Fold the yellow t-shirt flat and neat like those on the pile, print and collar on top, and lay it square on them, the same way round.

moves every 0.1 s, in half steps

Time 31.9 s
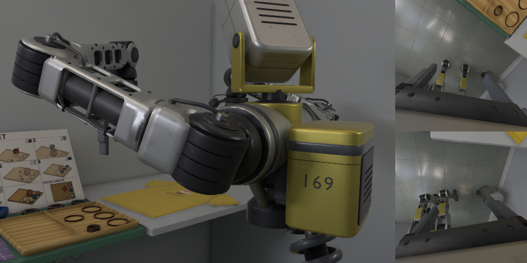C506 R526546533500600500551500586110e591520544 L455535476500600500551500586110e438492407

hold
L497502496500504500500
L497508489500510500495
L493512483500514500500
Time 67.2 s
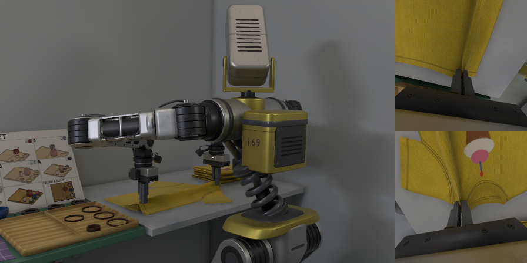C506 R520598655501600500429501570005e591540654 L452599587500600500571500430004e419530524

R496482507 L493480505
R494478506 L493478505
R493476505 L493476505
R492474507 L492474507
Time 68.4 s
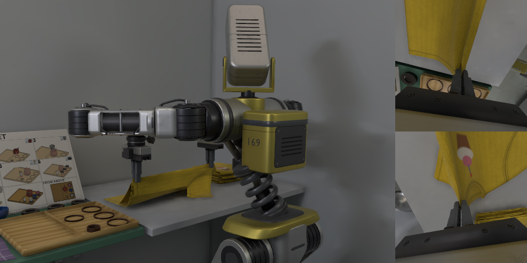C506 R513581662501600500429501570005e584534656 L445581594500600500571499430004e419523527

R481470519 L479472518e501482512
R480472521 L481472519e504482514
R480474521 L480474521e504482514
R480476521e476486503 L480476521e501488514
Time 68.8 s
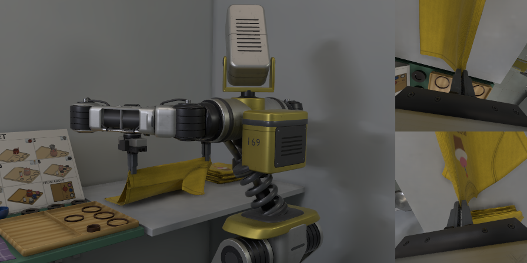C506 R508575667501600500429501570005e578532657 L441575598500600500571499430004e420519529

R479476523e477484501 L477476522
R477476522e472482501 L477476522
R480480521 L478480520
R480480521 L478482520
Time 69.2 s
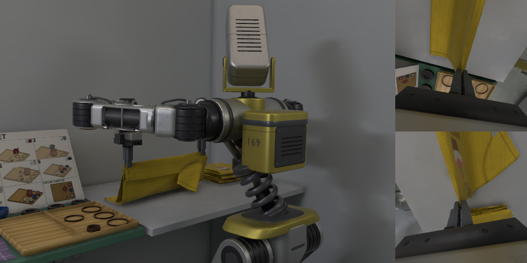C506 R504570671501600499429501570005e573529657 L436570603501600499571499430004e421517533

R480482521502500501500 L480482521
R480486521 L481484519
R481486519 L482486517
R483488516 L484488517
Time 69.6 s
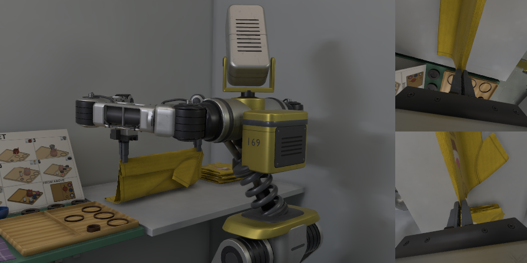C506 R499567676501600500429501570005e567526657 L432567607500600500571499430004e422516536

R485490515 L484490517
R488492514 L486492513
R494494508 L492494507
R498498504
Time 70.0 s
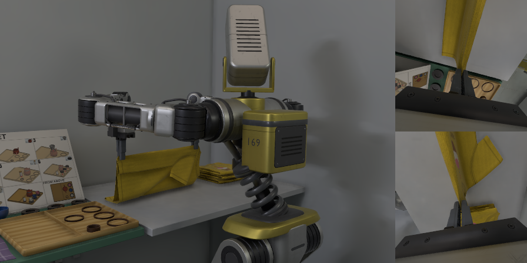C506 R497565678501600500429501570005e563525656 L429565610500600500571499430004e423515538

hold
hold
hold
hold
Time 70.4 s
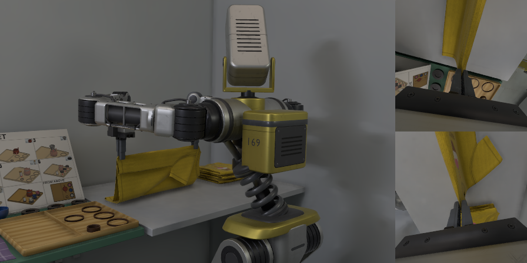C506 R497565678501600500429500570005e563525656 L429565610500600500571500430004e423515538

hold
hold
hold
hold
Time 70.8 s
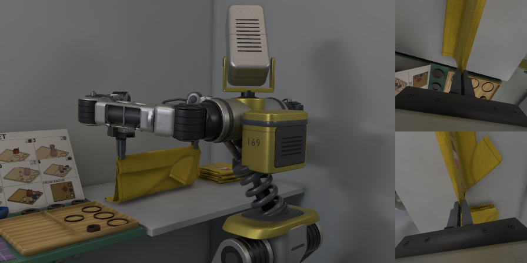C506 R497565678501600500429500570005e563525656 L429565610500600500571500430004e423515538

hold
hold
hold
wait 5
R502504496 L504504497501500503500
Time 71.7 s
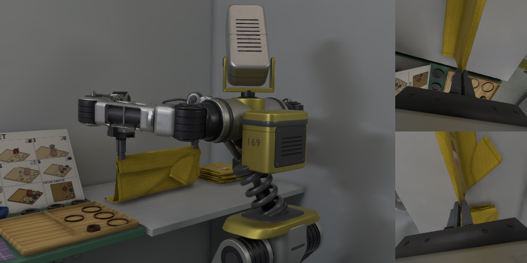C506 R497565678501600500429500570005e563525656 L429565610500600500571500430004e423515538

R506510492501500503500 L507510495503500504500
R509512491504500505500 L509514491503500504500
R511512492504500505500 L510514489504500502500
R510514489504500505500 L510514489505500503500
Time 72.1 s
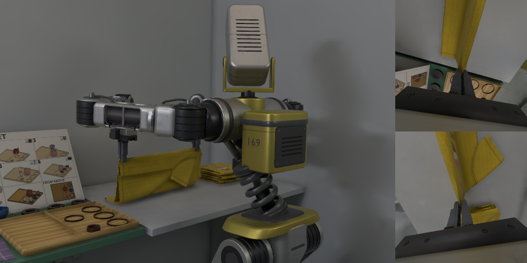C506 R498567677498600502429497570005e568527657 L431567608498600502571503430004e422517536

R511516488504500505500 L510516489504500505500
R513516489504500505500 L511516488504500505500
R513518489504500505500 L512516486504500505500
R514520487504500505500 L514518487506500506500
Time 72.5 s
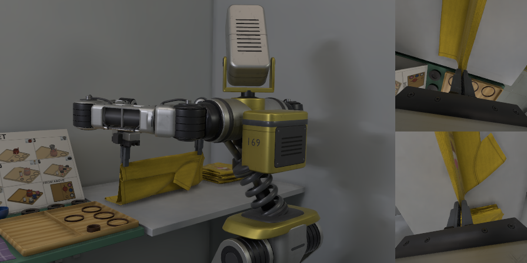C506 R501571674495600506429492570005e574530657 L433571606494600506571508430004e420518532

R515518485506500506500 L515520485505500507500
R515520485506500506500 L515522485505500507500
R515520485506500506500 L515522485506500506500e497500485
R516522483505500507500e533508497 L516522483506500506500
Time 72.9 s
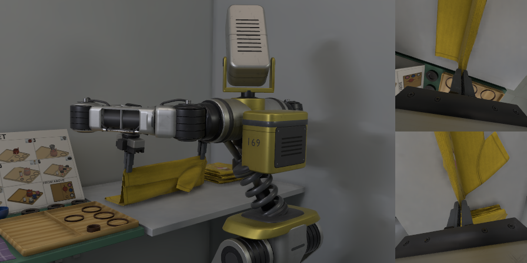C506 R504575671490599511430486570005e580533657 L436576602489599510570515430004e419519528

R517522484505500507500e536502496 L516520483506500506500
R517522484506500506500 L518522483506500506500
R518526483506500506500 L517524482508500506500
R518524483507500508500 L517524484507500508500
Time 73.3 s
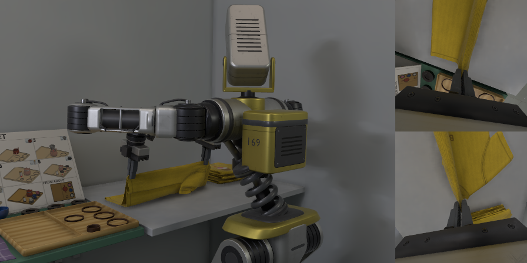C506 R508580667485598515431479569005e588534656 L440580599485598515569522431004e419521525

R518524483507500508500 L518524483507500508500
R518524483508500506500 L518524483507500508500
R517524482508500506500 L517522482508500506500
R518524483508500506500 L517524480508500506500
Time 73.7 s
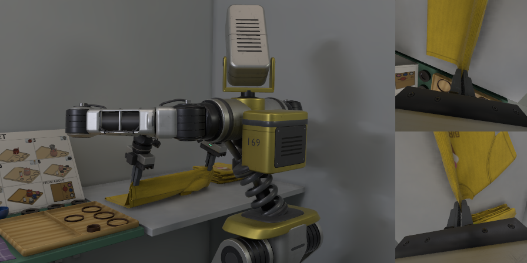C506 R512586663480596521432471567005e595536654 L444585595479596521568529433004e418523523

R518522483507500508500 L517524480507500508500
R518522483505500507500 L518522483505500507500
R518524483506500506500 L518522483505500507500
R517522482508500506500 L517522482508500506500
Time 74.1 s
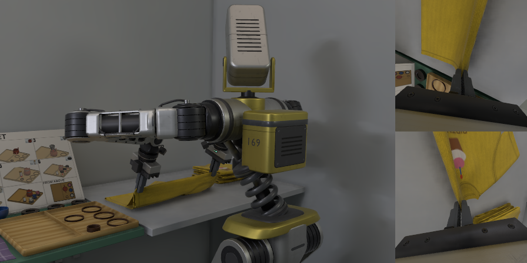C506 R516591660475593525434464566005e602537652 L448590591474593525566536434004e418527521

R517522482507500508500 L517522482508500506500
R518520483507500508500 L517522484508500506500
R517520484506500506500 L517520484505500507500
R516520483506500506500 L516518483505500507500
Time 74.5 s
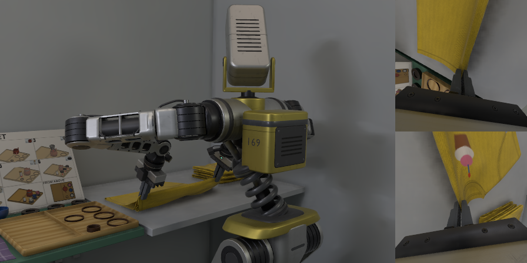C506 R520595656470590530436457564005e607538649 L452595587469590530564543437004e419531521

R516520483506500506500 L515520485505500507500
R516518486506500506500 L515518485506500506500
R514516487506500506500 L515516485506500506500
R514516487506500506500 L513516484506500506500
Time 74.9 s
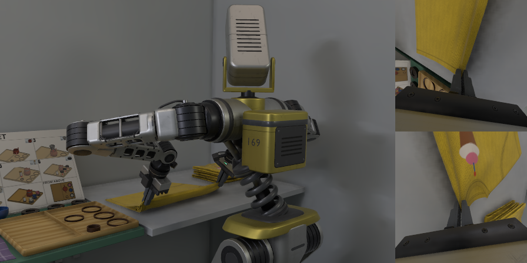C506 R523599652466587534438451561005e612539647 L455599584465587534562549439004e419535521

R514514487506500506500 L512516486506500506500
R513512489504500505500 L511514488504500505500
R513512489504500505500 L512512490504500505500
R510512489504500505500 L512510490504500505500
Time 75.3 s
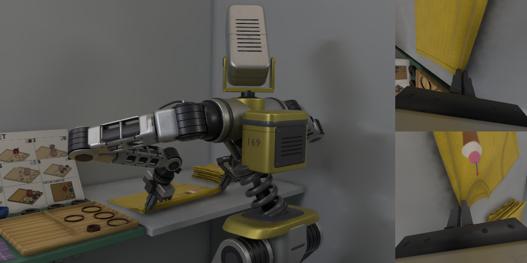C506 R526602650462585538440447560005e615540645 L458602581462585538560553441004e420539521

R510510489504500505500 L510508489504500505500
R509508491 L507508490503500504500
R508506493504500502500 L506506492503500504500
R505504496 L505504496
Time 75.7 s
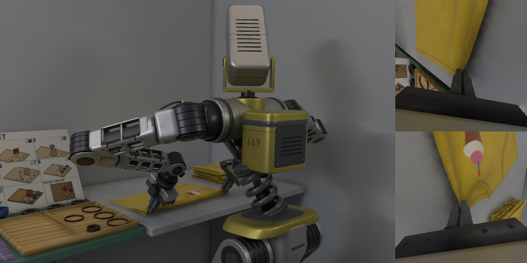C506 R528604648460583540441444558005e617540644 L460604579460582540558557442004e421541522

hold
hold
L500500500
R500498500499500502507 L500500500500500500510
R500496500 L500498500500500500509
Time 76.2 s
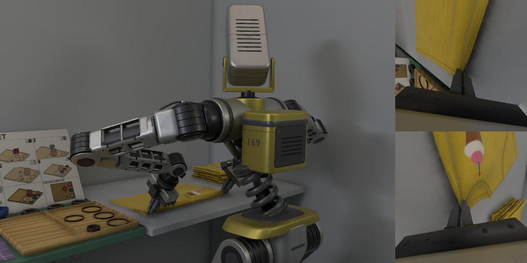C506 R528604648460582540442443558009e617540643 L460604579460582540558557442013e421542522

R500494500500500500513 L500494500500500500509
R500494500 L500492500
R501494498 L501494498
R503496499499500497500 L501496498
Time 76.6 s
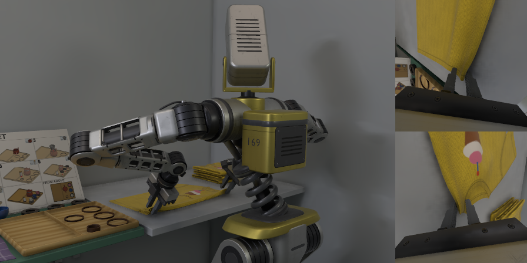C506 R528603647460582540442443558022e618539643 L460603579459582540558557442022e421541522

R503496499497500496500 L504496497497500496500
R505496496494500494500 L507496495494500494500
R510496489491500491500 L509494491491500491500
R514494487489500487500 L513492489489500487500
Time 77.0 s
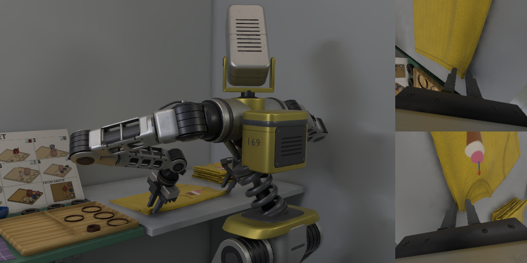C506 R529602646464586537439448560022e617538644 L461602578463585537561552440022e421540522

R512488486485500485503 L514488487485500485503
R511482488483500484500 L511482488483500484500
R509474491483500484505 L506474492483500484506
R504468497483500484500 L502468496485500485500e493464496
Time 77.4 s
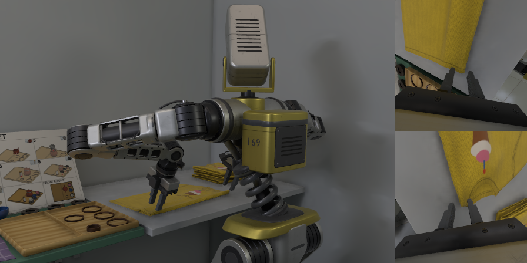C506 R532598644474593526434463565030e616536645 L464598575473593526566537435030e420536521

R496468503487500486500 L499468502487500486500
R496480503493500492500 L498480504491500491500
hold
hold
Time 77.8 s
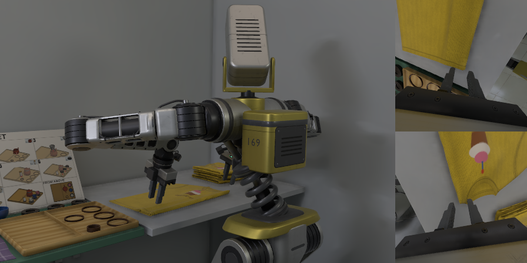C506 R531593644480596520432471567030e613535647 L464593576480596520568528432030e419531520

L500500500
R499498502498500499506 L497498501500500500506
R490486511494500494500 L490486511496500495500
R479476523489500490506 L479476523489500490512
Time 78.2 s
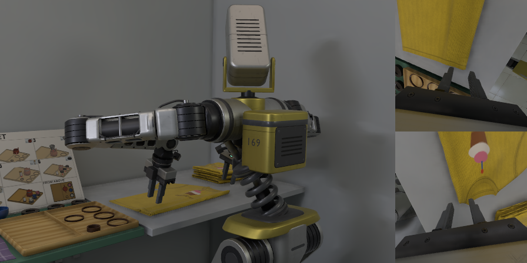C506 R531592645482596519431474568036e612535648 L463592576481596519568527432036e419530520

R470474532489500487500 L468474531487500486500
R462480538487500486508 L462480538487500486508
R452486547488500489500e433502524 L452488547488500489500
R447494553489500490505e430498522 L446494555489500490505
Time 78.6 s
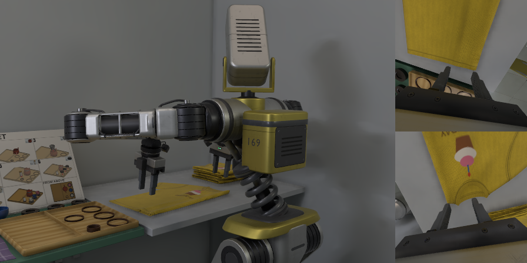C506 R522588653491599509429487570050e599536653 L454588585490599509570513430050e418526521

R443502556491500491500 L445500557491500491500
R443508556491500491500 L445506557491500491500
R447514553493500492500 L448514552493500492500
R451518549495500493500 L450518548494500494500
